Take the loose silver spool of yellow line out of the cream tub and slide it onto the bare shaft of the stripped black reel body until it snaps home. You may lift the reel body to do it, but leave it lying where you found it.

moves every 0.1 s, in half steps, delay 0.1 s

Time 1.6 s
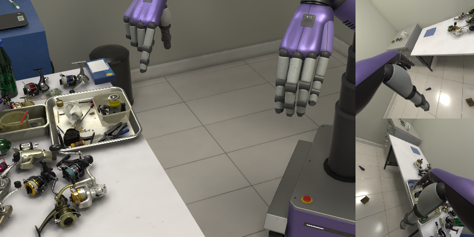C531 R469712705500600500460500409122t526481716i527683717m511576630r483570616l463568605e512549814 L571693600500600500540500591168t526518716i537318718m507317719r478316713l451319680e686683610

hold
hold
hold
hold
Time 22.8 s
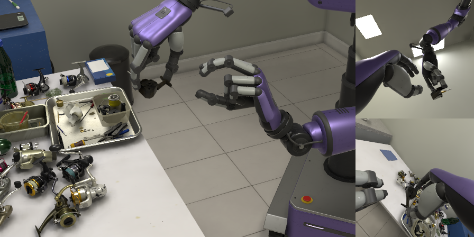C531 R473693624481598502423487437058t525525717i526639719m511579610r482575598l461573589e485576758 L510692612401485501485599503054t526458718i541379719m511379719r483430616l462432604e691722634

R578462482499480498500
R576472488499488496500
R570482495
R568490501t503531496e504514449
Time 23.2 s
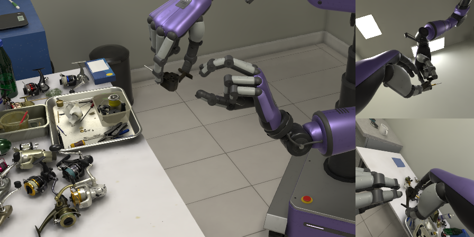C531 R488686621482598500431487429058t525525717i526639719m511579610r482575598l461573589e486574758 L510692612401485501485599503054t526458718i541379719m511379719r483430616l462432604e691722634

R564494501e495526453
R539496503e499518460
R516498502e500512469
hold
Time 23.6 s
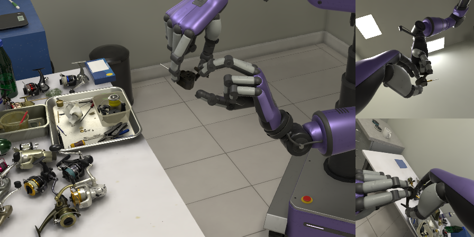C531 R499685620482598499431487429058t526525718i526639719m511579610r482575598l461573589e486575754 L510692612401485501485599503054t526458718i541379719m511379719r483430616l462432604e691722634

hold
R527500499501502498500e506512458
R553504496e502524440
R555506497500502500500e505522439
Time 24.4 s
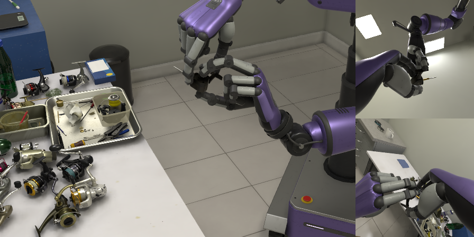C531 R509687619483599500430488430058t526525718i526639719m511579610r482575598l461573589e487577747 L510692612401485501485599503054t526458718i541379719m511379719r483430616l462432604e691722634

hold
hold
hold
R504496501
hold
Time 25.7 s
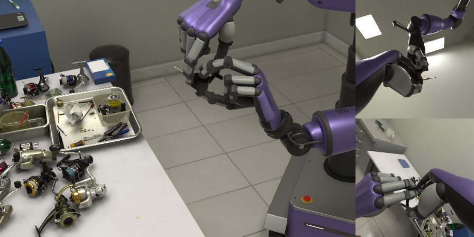C531 R509687619484599500430488430058t526525718i526639719m511579610r482575598l461573589e487577747 L510692612401485501485599503042t526452717i541383719m511384719r483430616l462432604e691722634

Lt500497500i500504500m500505500
Lt500497500i500504500m500505500
Lt500496500i500504500m500505500
Li500504500m500505500
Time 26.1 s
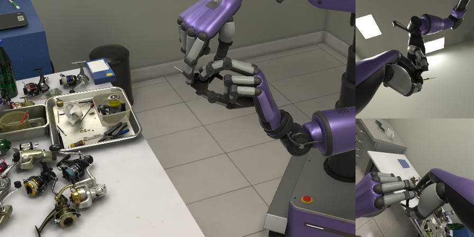C531 R509687619484599500430488430058t526525718i526639719m511579610r482575598l461573589e487577747 L510692612401485501485599503032t526448717i541388719m511391719r483430616l462432604e691722634

Lt500501500i500504500m500499500
Li500504500m500499499
Lt500496499i500500499m500503499r500500499l501500499
Lt501486497i499504498m500508498r500499496l501500497
Lt502476494i499509497m499512496r500500495l501499495
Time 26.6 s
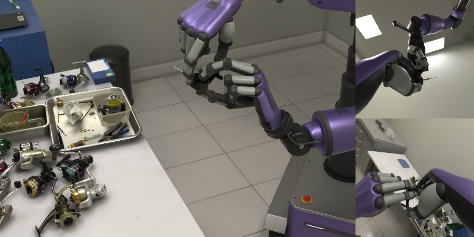C531 R509687619484599500430489430058t526525718i526639719m511579610r482575598l461573589e487577747 L510692612401485501485599503030t526448718i541391719m511391719r483430616l463432604e691722634

Lt503470491i498514496m499515494r500500495l501499496
Lr500500495l501499496
Lm499516494r500499495l501499496
Lt502472491r500499495l501499496
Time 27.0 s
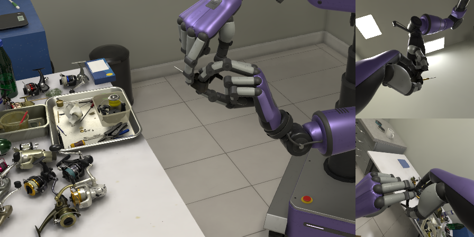C531 R509687619484599500430489430058t526525718i526639719m511579610r482575598l461573589e487577747 L510692612401485501485599502026t527444717i541392719m511393719r483430609l463430599e691722634

Lr500499495l500499496
Lm500515494r499499495l500499496
Lr499499495l500499496
Lr499498496l500499496
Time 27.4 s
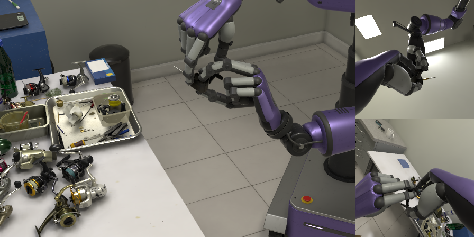C531 R509687619484599500430489430058t526525718i526639719m511579610r482575598l461573589e487577747 L510692612401485501485599502026t526445717i541392719m510393719r483429603l462429593e691722634

Ll500499497
Lr500497498l500499499
Ll500499499
Lr501498499
Ll499500500
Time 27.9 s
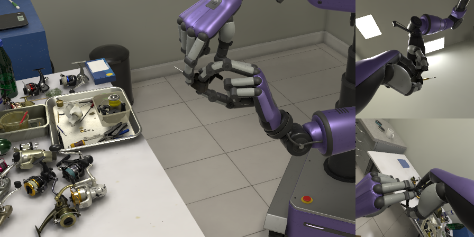C531 R509687619484599500430489430058t526525718i526639719m511579610r482575598l461573589e487577747 L510692612401485501485599502026t526445717i541392719m511393719r483425598l461427589e691722634

Lm499515493
hold
Ll501500500
hold
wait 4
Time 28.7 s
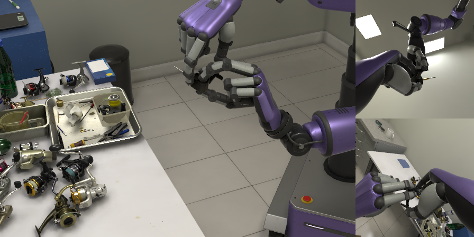C531 R509687619484599500430489430058t526525718i526639719m511579610r482575598l461573589e487577747 L510692612401485501485599502026t526445717i541392719m510394719r484425598l461427589e691722634

hold
hold
Lt502471491
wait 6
Lt501471491
hold
hold
hold
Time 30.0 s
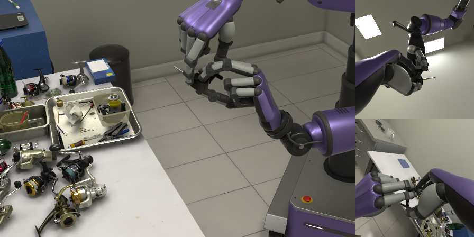C531 R509687619484599500430489430058t526525718i526639719m511579610r482575598l461573589e487577747 L510692612401485501485599502026t526445717i541392719m510394719r484425598l461427589e691722634

Li498512497
Rt501531495i504469496 Lr499500500l501500500
Lm500516493
Li498512496
hold
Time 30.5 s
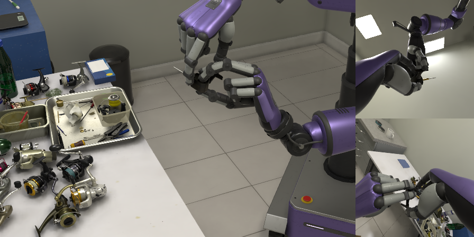C531 R509687619484599500430489430058t525525718i527639719m511579610r482575598l461573589e487577747 L510692612401485501485599502026t526445717i541392719m511394719r483425598l461427589e691722634

hold
Ll500500501
Lr500499499l499500500
L501496504
L501494504l501500500
Ll501500500
Rt503531495
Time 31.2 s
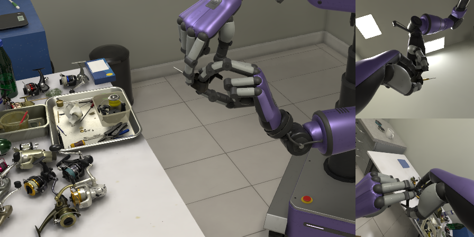C531 R509687619484599500430488430058t525525718i527639719m511579610r482575598l461573589e487577747 L510691612401485501485599503026t526445717i541392719m511394719r483424597l460427589e691722634

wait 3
Lt502471490
hold
hold
Rt504531495i502469495 Lt502471491
hold
hold
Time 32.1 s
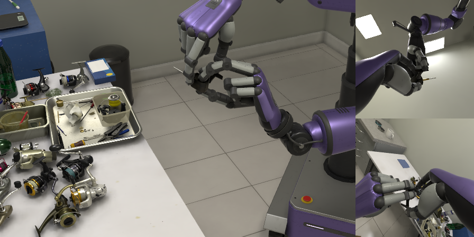C531 R509687619484599500430488430058t525525718i527639719m511579610r482575598l461573589e487577747 L510691612401485501485599503026t526445717i541393719m511394719r483424597l460427589e691722633

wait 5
Lr501500500
Lt503471491
hold
Lr499500500
Li498511497
Ll501500500
hold
hold
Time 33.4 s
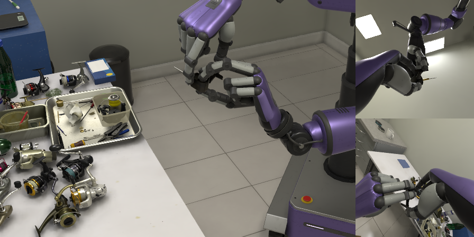C531 R509687619484599500430488430058t526525718i526639719m511579610r482575598l461573589e487577747 L510691612401485501485599503026t526445717i541392719m511394719r483424597l461427589e691722633

hold
hold
hold
hold
hold
hold
hold
hold
hold
Ll499500500
Lr501500500l499500500
Ll501500500
Ll501500500
Lr499500500l501500500
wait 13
Lm499517493
hold
hold
hold
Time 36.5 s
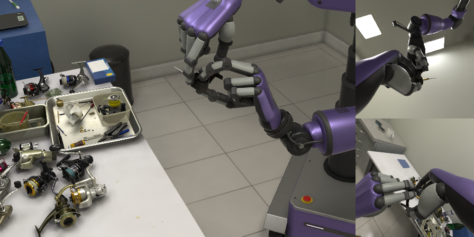C531 R509687619484599500430488430058t526525718i526639719m511579610r482575598l461573589e487577747 L510691612401485501485599502026t526445717i541392719m511394719r483424598l460427589e691722633

R501498502t503527496i503474496
Rt501511499i501489499
Rt500499500i500501500l500500501
Rt500498500i500502500l500500501
Rt500497500i500503500l501500500
Rt500497500i500503500l501500500
Rt500494500i500506500m500498507r500496504l502497504
Ri500504500m500499510r501495507l501498505
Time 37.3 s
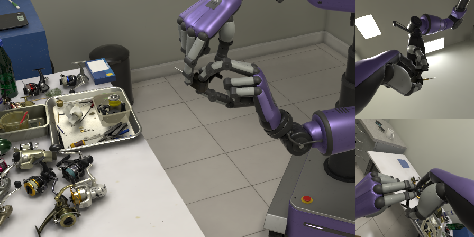C531 R509687619484599500430488430065t526520718i526643719m511579610r482575598l461573589e487577747 L510691612401485501485599502026t526445717i541392719m511394719r483424598l460427589e691722634

Rt500498500m500499510r500497511l501497510
Rm500500510r500499507
Rm500499509l500500505
Rm500499507r500500504l501500503
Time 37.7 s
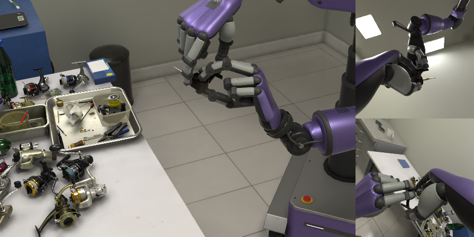C531 R509687619484599500430488430069t526517718i526647719m511577624r483571609l462569600e487577747 L510691612401485501485599502026t526445717i541392719m511394719r483424598l460427589e691722634

Rl501500503
Rr500500504l501500503
Rr500500503l501499502
hold
R503496503 Lt502471491
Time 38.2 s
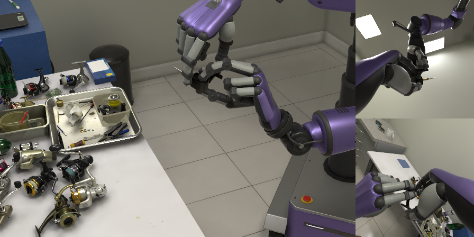C531 R509687619484599500430488430068t526517718i526647719m511576629r483570615l463568604e487577747 L510691612401485501485599502026t526445717i541392719m511394719r483424598l460427589e691722634

R505480504
R507460504
R501448513
R487450525
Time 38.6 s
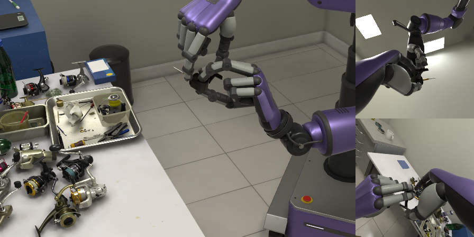C531 R510682619484599499430488430068t526517718i526647719m511576629r483570615l463568604e487576749 L510691612401485501485599502026t526445717i541392719m511394719r483424598l460427589e691722634

R467458545 Lm499517492
R453464557
R465476544e481522530
R486488519 Li499511497
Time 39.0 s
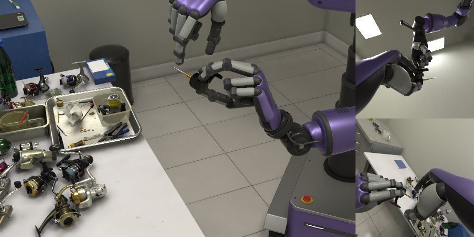C531 R502673628484599499430488429068t526517718i526647719m511576629r483570615l463568604e484575761 L510691612401485501485599502026t526445717i541392719m510394719r483424598l460427589e691722633

Lm500516493
R503498497
hold
hold
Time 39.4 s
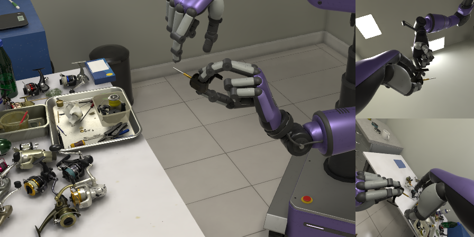C531 R502673629484599500430488430068t526517718i526647719m511576629r483570615l463568604e483577764 L510692612401485501485599502026t526445717i542393719m511394719r483424598l460427589e691722633

Rt500496501i502505502m499500508
Rt500485502i506511502m498504535 L502498501
Rt501476501i509526501m497540572
Rt501474498i510525499m500594575
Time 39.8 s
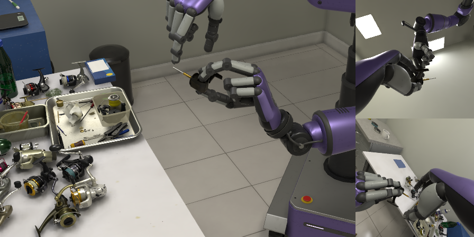C531 R502673629484599500430488430085t526506719i530656721m510577657r483570615l463568604e483577764 L510691612401485501485599502026t526445717i542393719m511394719r483424598l460427589e691722633

Rt500480496i509515498m502587545 Lr501500500
Ri506508497m503557512
Rt500495499m501524500
Lr499500500
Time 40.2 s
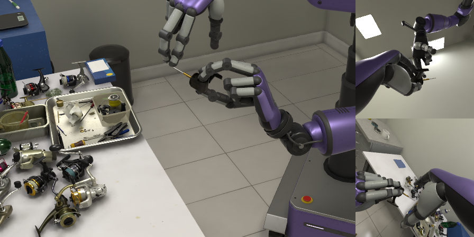C531 R502673629484599500430488430167t526482716i541675721m511675720r483570615l463568604e483577764 L510691612401485501485599502026t526445717i542393719m511394719r484424598l461427589e691722633

hold
R498500508500502500500t500510502i500502499m500496500
R476514526499512498500t500516502i500494499m500488500
R451530549499522498500t500515501m500488500
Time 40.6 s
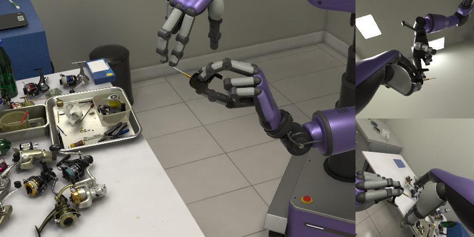C531 R501673630484599500429488431163t526487717i541672722m511680719r483570615l463568604e483577764 L510691612401485501485599502026t526445717i542393719m511394719r483424598l460427589e691722633

R437538561497528497500t500511500m500488500
R436538563497528495500t500510500i501493499m500488500
R439536562499528496500t500511500i501490500m500488500e479538509
R439536562501528498500t500511500i500490500m500488500
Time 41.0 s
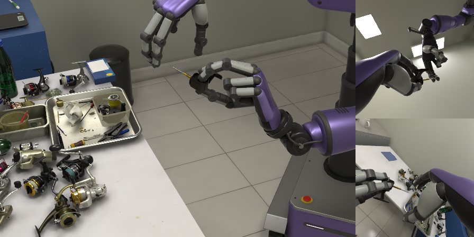C531 R488681642487599499416489446133t527504718i541663720m511662719r483570615l463568604e479583772 L510691612401485501485599502026t526445717i542393719m511394719r483424598l460427589e691722633

R437540561502528499500t500510500i500490500m500488500
R435538561502528499500t500509500i500490500m500488500
R437536561502530499500t500509500i500490500m500488500
R436536563502530499500t500509500i500490500m500488500
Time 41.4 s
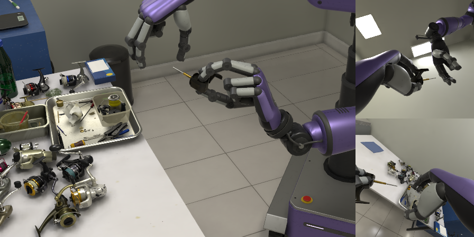C531 R475690654491600501407491464105t527517718i542650720m511647719r483570615l463568604e474591781 L510691612401485501485599502026t526445717i542393719m511394719r483424598l460427589e691722633

R436538563501528498500t500509500i500489500m500488500e490528499
R436538563501528498500t500509500i500489500m500488500e490530499
R436536563502530501500t500509500i500488500m500488500e489528495
R437536561502530501500t500509500i500487500m500488500e491522493
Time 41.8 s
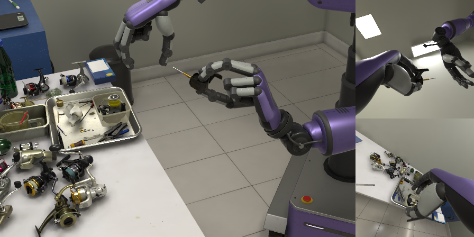C531 R462698667494600501401494484078t527529718i542636720m511630719r483570615l463568604e471600790 L510691612401485501485599502026t526445717i542393719m511394719r483424598l460427589e691722633

R436538563502528499500t500510500i500487500m500495500
R434538564501528498500t500510500i500493500m500495500
R434536564500530500500t500503500m500499500
R436536563500530500500t500506499i500495499m500494499r500500499l500501499
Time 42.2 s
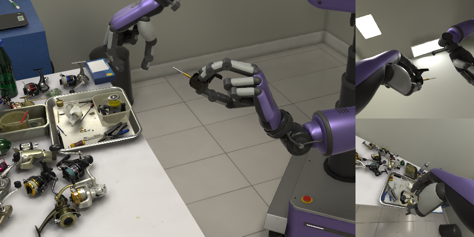C531 R449707679497600500400497505055t527541718i542622720m511621719r483570615l463568604e469610798 L510691612401485501485599502026t526445717i542393719m511394719r483424598l460427589e691722633

R436536563502528501500t500503500i500497500m500498500r500500501l500501500 Lt503471491
R436536563502528499500t500508498i499495499m500497499r500500499l500500499
R442540558501530498500t501517496i499492498m500493498r500501495l501501496
R450544550500528500500t499500500i500501500m500501500r500500501l501500501
